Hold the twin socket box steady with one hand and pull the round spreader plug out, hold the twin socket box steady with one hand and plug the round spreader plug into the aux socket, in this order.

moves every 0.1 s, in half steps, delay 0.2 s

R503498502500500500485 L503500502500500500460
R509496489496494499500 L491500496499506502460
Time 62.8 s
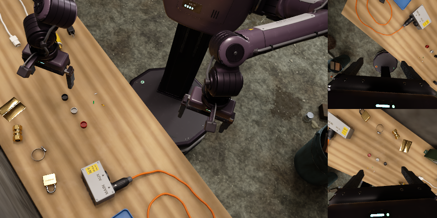C562 R452726390500600500406500533110e458639464 L558713355500600500406500533110e625633391

R522496471490486501500 L471502485496512502460
R536494447484474499500 L447508472494522506500
R548492424477464499500e494520477 L426514460492532509500
R555492411472458498500 L413516454489536509460
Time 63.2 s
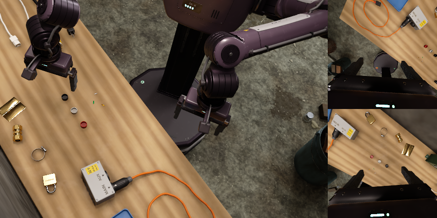C562 R456725383501600493402502522103e459639463 L552714352498600498409499542100e619634390

R556492413471458497500 L410518454488536511500
R558490414471458497500 L411520457488538511500
R561490413471458497500 L415524458488538511500e425532500
R561494413471458497500 L417532459488538511500
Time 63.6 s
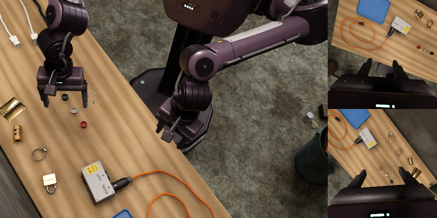C562 R468724363508596474401505489095e458642457 L531719341489599492425497566060e604639389

R561498413471458497500 L420542461488538511500
R552502426475464498500 L439548469489532509500
R538508446479472498500 L465546481491524506500e474550485
R524506471487482498500 L486530493494514506500
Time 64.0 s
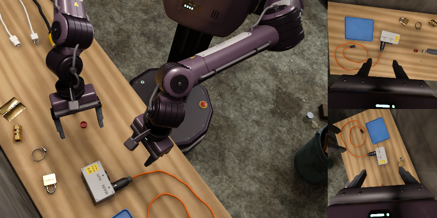C562 R480724345520589460409502459095e460646449 L514728333480597488446499584060e591648388

R513500492 L498512499
hold
L504498505500500500500
hold
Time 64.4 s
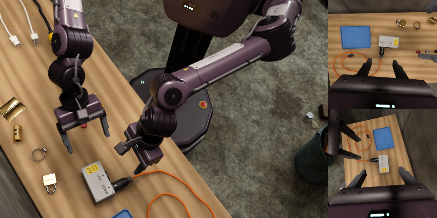C562 R483725341524587456413500452095e460648448 L512732331477597487451500587060e590652386

R500500500
hold
L506498502
L508496503
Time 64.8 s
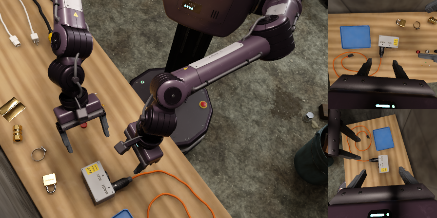C562 R483725340525587456412500452095e460648448 L512732331478597488451500587060e590652386

L508496503
hold
hold
hold
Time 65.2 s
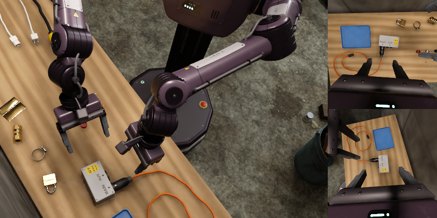C562 R483725341524587456412500452095e460648448 L512732331478597487451500587060e591652386

R503502502 L503502502
R503510502e503516492 L505510503e493518500
R503522502e503530492 L505522503e494530501
R503534502e503540492 L503534502e493542500
R502542501e501544491 L502544501e491548499
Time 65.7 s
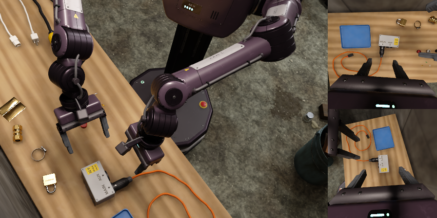C562 R483728341524587456412500452095e460651447 L513735332478597487451500587060e591655386

R502546501e501546491 L503548502e492550497
R503542502e503544492 L503542502e494548498
R503538502e504542493 L503536502e493546500
R503536502e504542493 L503536502e493546500
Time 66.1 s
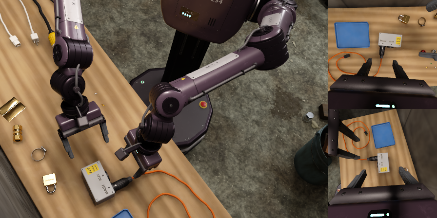C562 R483738341525587456412500452095e460660447 L512745331478597488451500587060e591664386

R503534502e504542493 L503534502e492544502
R503536502e503542492 L503536502e493546500
R502534501e503540492 L503536502e493544500
R502536501e503540492 L503536502e494544501
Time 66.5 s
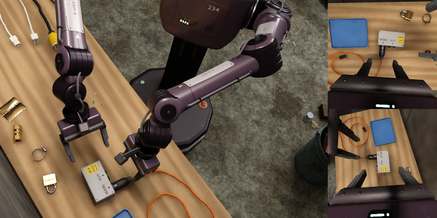C562 R483747341524586456412500452095e460668447 L512753331478597487451500587060e591673386

R503536502e503542492 L503536502e494544501
R503536502e503542492 L503536502e494544501
R503536502e504540493 L503536502e493544500
R503534502e504540493 L503534502e493544500
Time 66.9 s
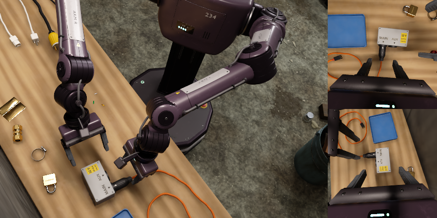C562 R483755341524587456412500452095e460677447 L512762331477597487451500587060e591681386

R503534502e502542494 L503536502e493544500
R502532501e503540495 L503534502e494542501
R502526501e505536496 L503526502e493540503
R502512501e505524496 L503512502e493528503
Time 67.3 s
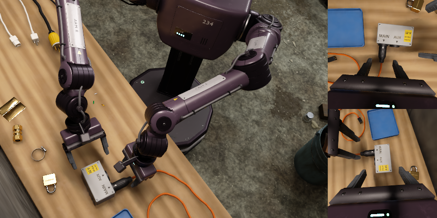C562 R483763341524587456412500452095e460685447 L513770331478597487451500587060e591689386

hold
hold
hold
hold
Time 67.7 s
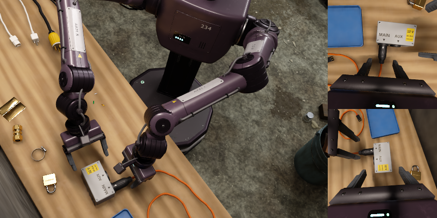C562 R483765341524586456412500452095e460688447 L513771332477597487451500587060e591692386

hold
R504504498499500502485 L498504499500500500488
R506510494 L493510496
R506518492 L490520493
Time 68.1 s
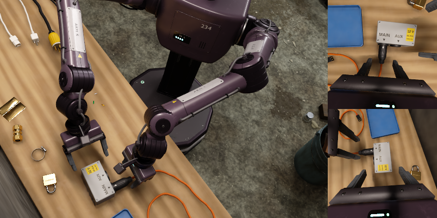C562 R483765340524586456412500452095e460688447 L512772331478597487451500587060e590692386

R507524490 L488528492e472540498
R504528493500498500500e500526478 L492532494
R505530496e498528482 L497532498
R503536499e498524484 L500530500
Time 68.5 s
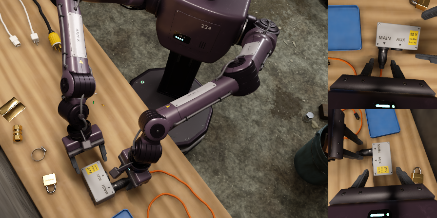C562 R484771338524587456413500451080e461691444 L509778329478597488451500587048e586698386

R503540502e498524484 L503526502
R503534502 L505520503
R502522501 L503514502
R501512503
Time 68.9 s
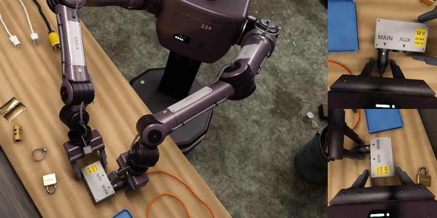C562 R484779338525586456413500451080e460695442 L509784329478597488451500587048e585702385

hold
L505498503
R503496502500500500460 L505498503500500500460
R503496502500500500460 L503498502500500500460
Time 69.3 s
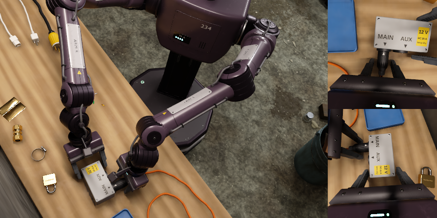C562 R484781338524586456413500451080e460696442 L509785329478597487451500587048e585702385

R502498501500500500460 L503500502500500500460
hold
R502498501500500500460 L503498502499500502460
R503498502500500500460 L503498502499500502469
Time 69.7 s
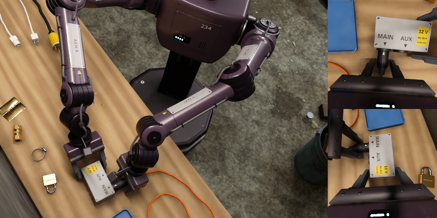C562 R484781338525586456413500451065e460696442 L509785329478597488451500587031e585702385

R503498502500500500490
R503498502500500500490
R503498502500500500490
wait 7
R506496502 L502496504
hold
hold
R500498500499504502500 L509496511501494498500
R497500498499508502500 L519496518502490497500
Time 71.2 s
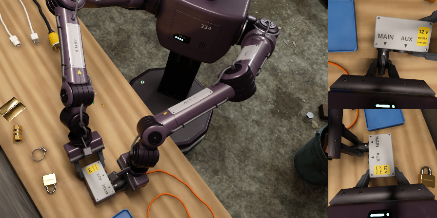C562 R484781338524587456413500451065e460696442 L509785329477597487451500587029e586702385

R491500496 L522496517502502497500
R487502494499512504500 L524498514504514498500
L519500515503498499500
L512500518501478498500
